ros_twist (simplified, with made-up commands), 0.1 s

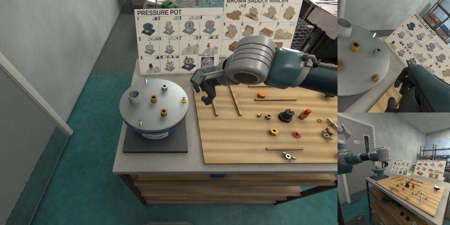R 486 -107 170, 1 1 -100, 93 37 1, 13, tips 18 27 106, 17 66 107, 7 43 74, -10 40 66, -21 39 60. Base. Head 0 52. Camera 129 -3 540, 62 0 -79, 0 -100 0

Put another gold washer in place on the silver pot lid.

twist: {linear: {x: 0.005, y: -0.234, z: -0.048}, angular: {x: -0.03, y: -0.01, z: -0.37}}
gripper: {position: 0.013}
thumb: {thumb_x: 0.000, thumb_y: 0.000, thumb_z: 0.000}
index: {index_x: 0.000, index_y: 0.000, index_z: 0.000}
middle: {middle_x: 0.000, middle_y: 0.000, middle_z: 0.000}
ring: {ring_x: 0.000, ring_y: 0.000, ring_z: 0.000}
little: {little_x: 0.000, little_y: 0.000, little_z: 0.000}
cmd_vel: {linear: {x: 0.000, y: 0.000}, angular: {z: 0.00}}
head: {pan: 0.00, tilt: 0.00}
